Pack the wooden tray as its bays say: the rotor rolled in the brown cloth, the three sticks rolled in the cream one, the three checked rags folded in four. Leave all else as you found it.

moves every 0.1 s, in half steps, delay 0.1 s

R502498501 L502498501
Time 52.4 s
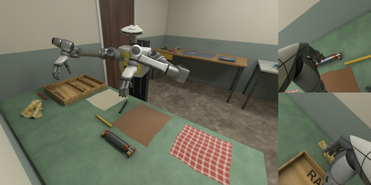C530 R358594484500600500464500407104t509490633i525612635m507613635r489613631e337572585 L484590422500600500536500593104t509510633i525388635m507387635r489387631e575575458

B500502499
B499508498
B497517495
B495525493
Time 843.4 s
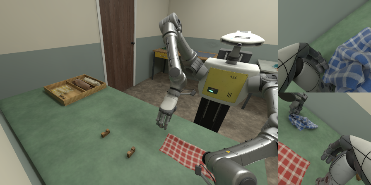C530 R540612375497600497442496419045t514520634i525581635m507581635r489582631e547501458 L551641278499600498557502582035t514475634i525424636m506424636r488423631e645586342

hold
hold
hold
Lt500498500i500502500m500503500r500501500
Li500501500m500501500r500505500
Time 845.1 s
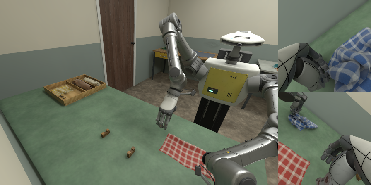C530 R540612375497600497442496419045t514520634i525581635m507581635r489582631e547501458 L551642278499600498557502582000t519451630i525438634m506440633r489438631e646585342

L504500505t501483492i498515494m500504499
L505498504t501482492i498516494m500505499r500502500
L503498502t501482492r500502500
L503496502t501482491
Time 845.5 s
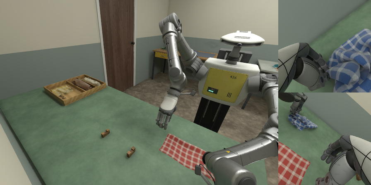C530 R540612375497600497442496419045t514520634i525581635m507581635r489582631e547501458 L551641278499600498557502582000t519451630i525438635m506441633r489441631e646585342

Lt501481491i497517494m499505498r500502500
L505496504t502480490i497518493m499506497
Lt502480491
L504496501t502479490r500501500
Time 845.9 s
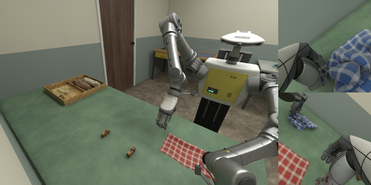C530 R540612374497600497442496419045t514520634i525581635m507581635r489582631e547501458 L551641278499600498557502582000t519451631i524438635m506444633r489443631e646585342

Lt502479490
Lt502479490i498519493r500501500
Lt502479490
Lt502479490i497519492m500503499r500501500
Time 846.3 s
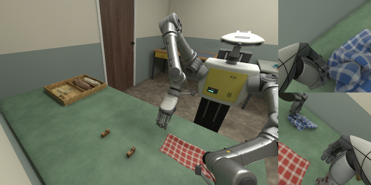C530 R540612374497600497442496419045t514520634i525581635m507581635r489582631e547501458 L551641278499600498557502582000t519450631i525438636m506445632r489444631e646585342

L505498504t502480490m500504499r500501500
L506496505t502480490i495519492r500501500
Lt502480490r500501500
L506498502t502480490r500501500
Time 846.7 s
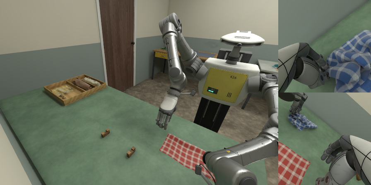C530 R540612374497600497442496419045t514520634i525581635m507581635r489582631e547501458 L551641278499600498557502582000t519449631i527439636m506447632r489445631e646585342

Lt502480490m500502499
Lt502480490r500501500
Lt502480490
L503496502t502480490i494520492
L503492502t502480490
L505488504t502480489m500502499
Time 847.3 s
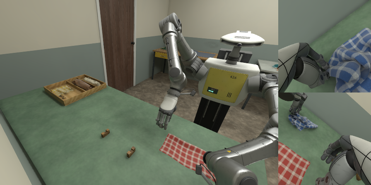C530 R540612374497600497442496419045t514520634i525581635m507581635r489582631e547501458 L551641278499600498557502582000t519448631i527438636m506448632r489447631e646585341

L505486504t502479489
L503484502t502479489i496521491
L503482502t502479489
L505478504t502479489
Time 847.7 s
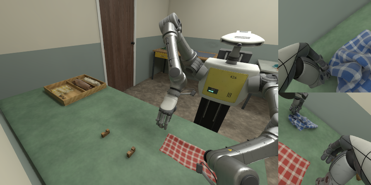C530 R540612374497600497442496419045t514520634i525581635m507581635r489582631e547501458 L552638278499600498557502582000t519448631i526438636m506449632r489447631e647584341

L504476505t502479489
L505474506t502479489
L507470508t502479489
L508466506t502479489
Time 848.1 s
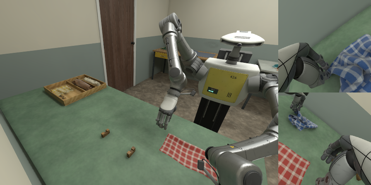C530 R540612374497600497442496419045t514520634i525581635m507581635r489582631e547501458 L552634279499600498557502582000t519448631i526438636m506449632r489447631e648582340

L508466509t502479489
L508472509t502479489
Lt502479489
L503494502t502479489
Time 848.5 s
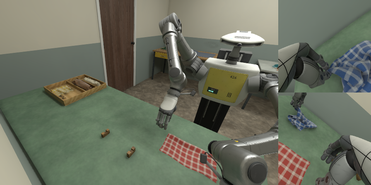C530 R540612374497600497442496419045t514520634i525581635m507581635r489582631e547501458 L553628280499600498557502582000t519448631i526438636m506449632r489447631e651578338

Lt502479489
Lt502479489
Lt502479489
L502494504t502479489
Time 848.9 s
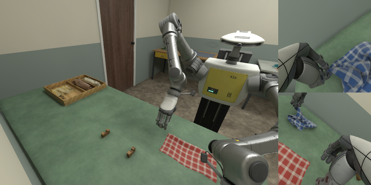C530 R540612374497600497442496419045t514520634i525581635m507581635r489582631e547501458 L553627280499600498557502582000t519448631i526438636m506449632r489447631e650578338

L501482508t502479489
L499466514499500502500t502479489
L499458517498500503500t502479489
L500456520496500502500t502479489e504478498
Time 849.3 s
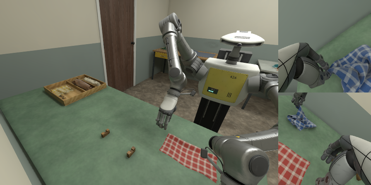C530 R540612374497600497442496419045t514520634i525581635m507581635r489582631e547501458 L552622281498600497557503582000t519448631i526438636m506449632r489447631e651577337

L502456517t502479489e501474496
L504454518499500502500t502479489
L507454518499500502500t502479489
L508450516498500503500t502479489
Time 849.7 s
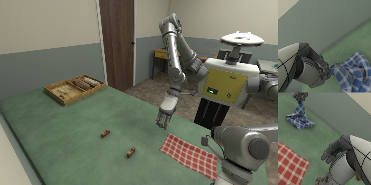C530 R540612374497600497442496419045t514520634i525581635m507581635r489582631e547502458 L552614285497600495557505582000t519448631i526438636m506449632r489447631e654571336

L511450516495500504500t502479489
L513448515494502505500t502479489
L517446518490502507500t502479489
L519444517490502507500t502479489
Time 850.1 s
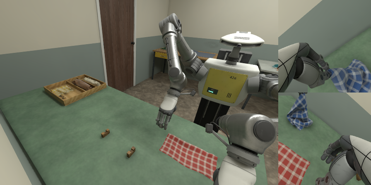C530 R540612374497600497442496419045t514520634i525581635m507581635r489582631e547502458 L554603288494599491557511581000t519448631i526438636m506449632r489447631e658567334

L520444520490502507500t502479489
L521442519490502507500t502479489e526478490
L521442519488502509500t502479489e533476490
L524442518490502510500t502479489
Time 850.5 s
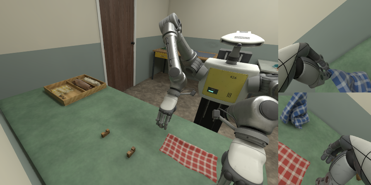C530 R540612374497600497442496419045t514520634i525581635m507581635r489582631e547502458 L557591291488598482557522579000t519448631i526438636m506449632r489447631e666563331

L525446520490502507500t502479489
L524442518490504507500t502479489
L527444518488506509500t502479489
L531444516489506511500t502479489
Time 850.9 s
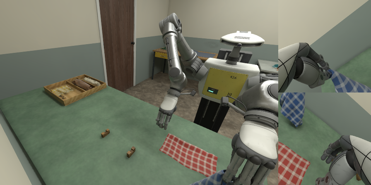C530 R540612374497600497442496419045t514520634i525581635m507581635r489582631e547502458 L562579295481595474557532576000t519448631i526438636m506449632r489447631e673558329

L535444514487508513500t502479489
L539442512486508512500t502479489
L543444510486508512500t502479489e552488492
L544446509486508512500t502479489e556490493
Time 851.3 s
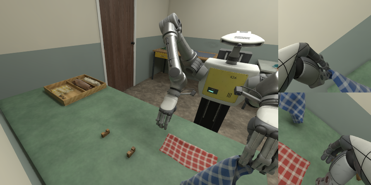C530 R540612374497600497442496419045t514520634i525581635m507581635r489582631e547502458 L569567297471589466557545569000t519448631i526439636m506449632r489447631e684556326

L547450508486510512500t502479489e558494494
L548454507486508512500t502479489
L548460507489508511500t502479489
L549466508490508510500t502479489
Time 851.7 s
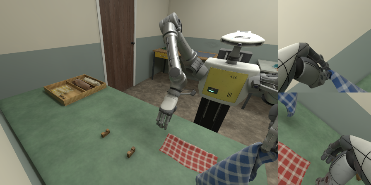C530 R540612374497600497442496419045t514520634i525581635m507581635r489582631e547501458 L578556298461582458557557559000t519448631i527439636m506449632r489447631e696554325

L551466506491506508500t502479489
L554468506493506510500t502479489
L556470506493506510500t502479489
L558472504493506510500t502479489
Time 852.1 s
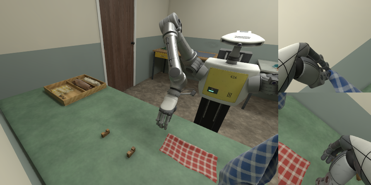C530 R540612374497600497442496419045t514520634i525581635m507581635r489582631e547501458 L589549299453576455555565553000t519448631i527439636m506449632r489447631e709555325

L560474501494506508500t502479489e569498513
L563476500494506508500t502479489e573498516
L567480501493506510500t502479489e574504519
L567482501491506508500t502479489e577506521
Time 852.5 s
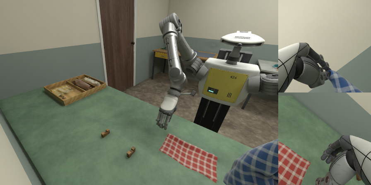C530 R540612374497600497442496419045t514520634i525581635m507581635r489582631e547502458 L602544299447571453553571546000t519448631i527439636m506449632r489447631e725555328

L568484500491506508500t502479489
L567488499494506508500t502479489
L543494500496504505500t502479489
Lt502479489
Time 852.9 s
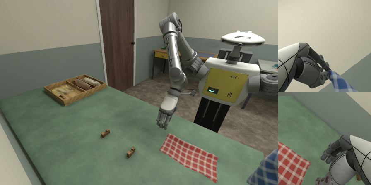C530 R541612374497600497442496419045t514520634i525581635m507581635r489582631e547501458 L616541298441564452550576540000t519448631i527439636m506449632r489447631e742556334

L498498503t502479489
Lt502479489
Lt502479489
Lt502479489
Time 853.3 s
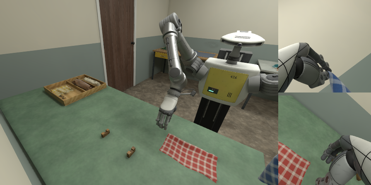C530 R540612374497600497442496419045t514520634i525581635m507581635r489582631e547501457 L616541298440564452550577540000t519448631i527439636m506449632r489447631e744556335

Lt502479489
L498496503t502479489
Lt502479489
Lt502479489
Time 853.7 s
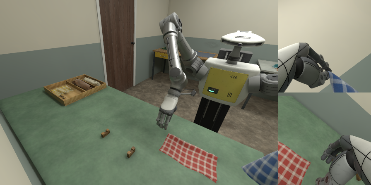C530 R541612374497600497442496419045t514520634i525581635m507581635r489582631e547501457 L616541298440564452550577540000t519448631i527439636m506449632r489447631e744555335

L500498503t502479489
Lt502479489
Lt502479489
Lt502479489
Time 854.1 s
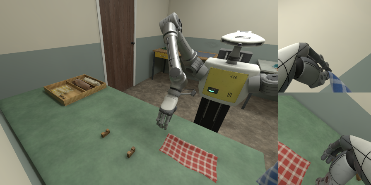C530 R541612374497600497442496419045t514520634i525581635m507581635r489582631e547501457 L616541298440564452550577540000t519448631i527439636m506449632r489447631e743555335

Lt502479489
Lt502479489
Lt502479489
Lt502479489
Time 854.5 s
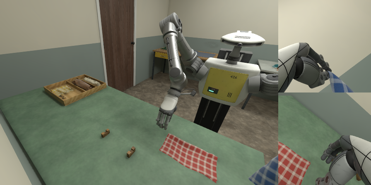C530 R541612374497600497442496419045t514520634i525581635m507581635r489582631e547501457 L616541298440564452550577540000t519448631i527439636m506449632r489447631e743555335

Lt502479489
Lt502479489
Lt502479489
Lt502479489
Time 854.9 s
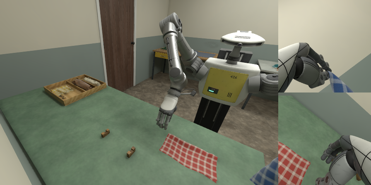C530 R541612374497600497442496419045t514520634i525581635m507581635r489582631e547501457 L616541298440564452550577540000t519448631i527439636m506449632r489447631e743555335

Lt502479489
Lt502479489
Lt502479489
Lt502479489
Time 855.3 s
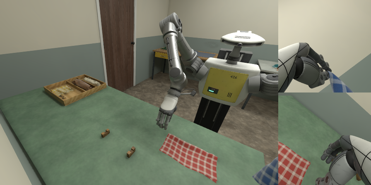C530 R541612374497600497442496419045t514520634i525581635m507581635r489582631e547501457 L616541298440564452550577540000t519448631i527439636m506449632r489447631e743555335

Lt502479489
Lt502479489
Lt502479489
Lt502479489
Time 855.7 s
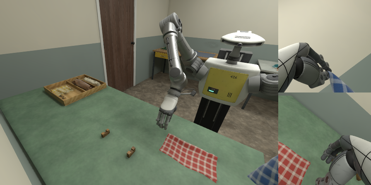C530 R541612374497600497442496419045t514520634i525581635m507581635r489582631e547501457 L616541298440564452550577540000t519448631i527439636m506449632r489447631e743555335

Lt502479489
Lt502479489
Lt502479489
Lt502479489
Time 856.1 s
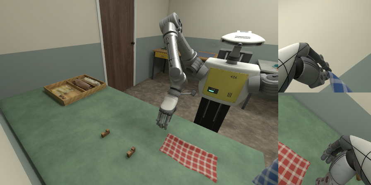C530 R541612374497600497442496419045t514520634i525581635m507581635r489582631e547501457 L616541298440564452550577540000t519448631i527439636m506449632r489447631e743555335

Lt502479489
Lt502479489
Lt502479489
Lt502479489
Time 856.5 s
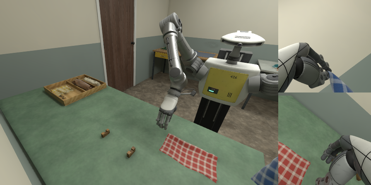C530 R541612374497600497442496419045t514520634i525581635m507581635r489582631e547501457 L616541298440564452550577540000t519448631i527439636m506449632r489447631e743555335

Lt502479489
Lt502479489
Lt502479489
Lt502479489
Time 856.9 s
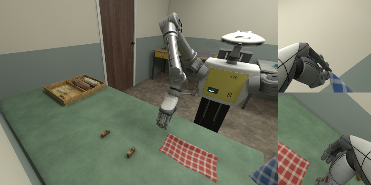C530 R541612374497600497442496419045t514520634i525581635m507581635r489582631e547501457 L616541298440564452550577540000t519448631i527439636m506449632r489447631e743555335

Lt502479489
Lt502479489
Lt502479489
Lt502479489
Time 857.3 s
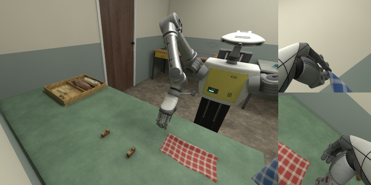C530 R541612374497600497442496419045t514520634i525581635m507581635r489582631e547501457 L616541298440564452550577540000t519448631i527439636m506449632r489447631e743555335

Lt502479489
Lt502479489
Lt502479489
Lt502479489
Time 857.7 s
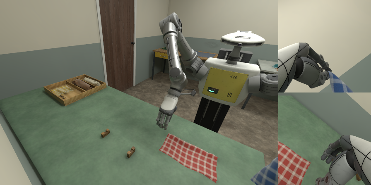C530 R541612374497600497442496419045t514520634i525581635m507581635r489582631e547501457 L616541298440564452550577540000t519448631i527439636m506449632r489447631e743555335

Lt502479489
Lt502479489
Lt502479489
Lt502479489
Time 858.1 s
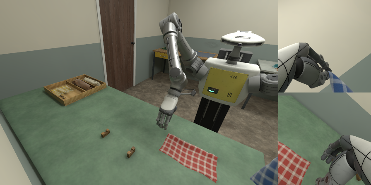C530 R541612374497600497442496419045t514520634i525581635m507581635r489582631e547501457 L616541298440564452550577540000t519448631i527439636m506449632r489447631e743555335

Lt502479489
Lt502479489
Lt502479489
Lt502479489
Lt502479489
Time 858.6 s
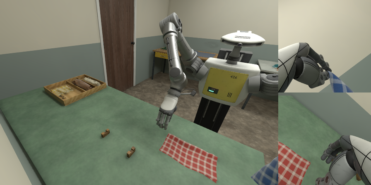C530 R541612374497600497442496419045t514520634i525581635m507581635r489582631e547501457 L616541298440564452550577540000t519448631i527439636m506449632r489447631e743555335

R506500495500512500500t500499500i500502500m500501500r500501500e499510484 Lt502479489
R517502485500526500500i500501500r500501500e500518467 Lt502479489
R523506477500532500500t500497500i500503500m500503500r500503500e501522456 Lt502479489
R524506476500534500500t500499500i500501500m500501500r500501500e504524452 Lt502479489
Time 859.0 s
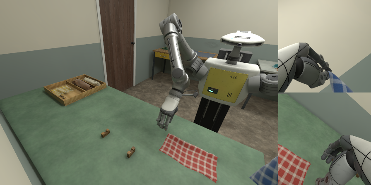C530 R542613373497600497435496424047t513520634i525582635m507582635r489583631e547503455 L616541299441564452550577540000t519448631i527439636m506449632r489447631e743556335

R521508479500534500500t499497500i500503500m500503500r500503500e502528451 Lt502479489
R521506479499532502500t500499500i500501500m500501500r500501500e502530451 Lt502479489
R521508479500532500500t499496500i500503500m500504500r500504500e503532450 Lt502479489
R520510480500534500500t500499500i500501500m500501500r500501500e503536450 Lt502479489
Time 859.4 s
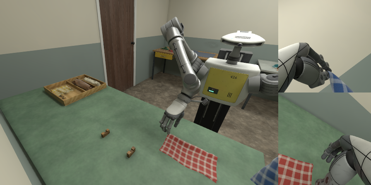C530 R547614367496600498418496443052t513517634i525585635m507585635r489586631e548508445 L616541298441564452550577540000t519448631i527439636m506449632r489447631e743556335

R520510480500534500500t499497500i500503500m500503500r500503500e512530449 Lt502479489
R522510481500534500500t500499500i500501500m499500500r500501500 Lt502479489
R521510483500534500500t499496500i500504500m500504500r500504500 Lt502479489
R521510483500534500500t500499500i500501500m500501500r500501500 Lt502479489
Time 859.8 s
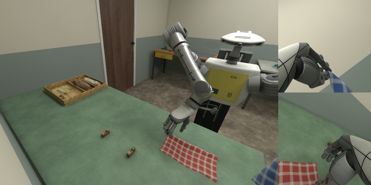C530 R551617362496600500406496465057t513514634i525587635m506588635r489588631e551513435 L616541298441564452550577540000t519448631i527439636m506449632r489447631e743555335

R521510483500532500500t499497500i500503500m500503500r500503500 Lt502479489
R521512483500532500500t500499500i500501500m500501500r500501500 Lt502479489
R519512485500534500500t499496500i500504500m500504500r500504500 Lt502479489
R519514485500534500500t500499500i500501500m500501500r500501500 Lt502479489
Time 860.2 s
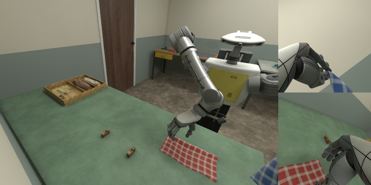C530 R556619358496600501401496490062t512512634i525590635m506590635r489591631e557517425 L616541298441564452550577540000t519448631i527439636m506449632r489447631e743555335

R519516485500534500500t499496500i500504500m500504500r500503500 Lt502479489
R517516485500532500500t500498500i500501500m500501500r500501500 Lt502479489
R517516485500534500500t499496500i500504500m500504500r500504500 Lt502479489
R518518486498534499500t500498500i500502500m500502500r500502500 Lt502479489
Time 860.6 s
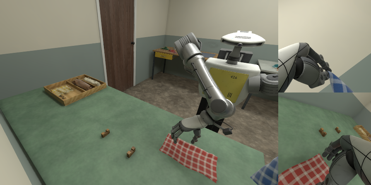C530 R560622354497600502401496515069t512508634i525594636m506594635r489594631e562524417 L616541298441564452550577540000t519448631i527439636m506449632r489447631e743555335

R518518486498532499500t499497500i500504500m500504500r500504500 Lt502479489
R517520488500532500500i500502500m500502500r500502500 Lt502479489
R517520488500534500500t500497500i500503500m500503500r500503500 Lt502479489
R519520489500534500500 Lt502479489
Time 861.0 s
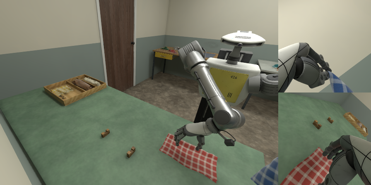C530 R564627351497600503408497539076t511505634i525597636m506597635r489598632e567532410 L616541298441564452550577540000t519448631i527439636m506449632r489447631e743555335

R512512494500522500500 Lt502479489
Lt502479489
R500498503497500500500 Lt502479489
Lt502479489
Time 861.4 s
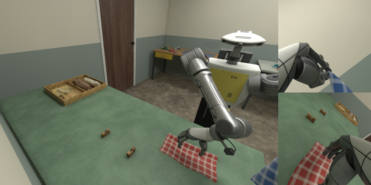C530 R567630349498600503416496554079t511504634i525599636m507599635r489599632e569538406 L616541298441564452550577540000t519448631i527439636m506449632r489447631e743555335

Lt502479489
Lt502479489
Lt502479489
R498498503 Lt502479489
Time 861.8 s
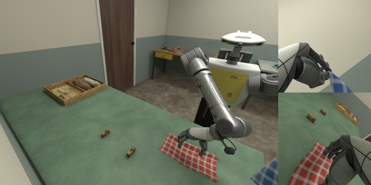C530 R567630349498600502416497554079t511503634i525599636m507599635r489599632e569538406 L616541298440564452550577540000t519448631i527439636m506449632r489447631e743555335

R496498505 Lt502479489
Lt502479489
Lt502479489
Lt502479489
Lt502479489
R499506504 Lt502479489
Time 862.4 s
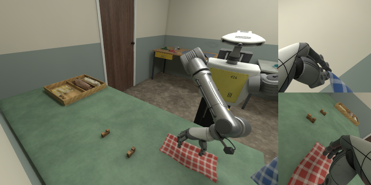C530 R566630349498600502416497554079t511503634i525599636m507599635r489599632e569538406 L616541298440564452550577540000t519448631i527439636m506449632r489447631e743555335

R499524504 Lt502479489
R498538506e505528486 Lt502479489
R498538506 Lt502479489
R502530504 Lt502479489
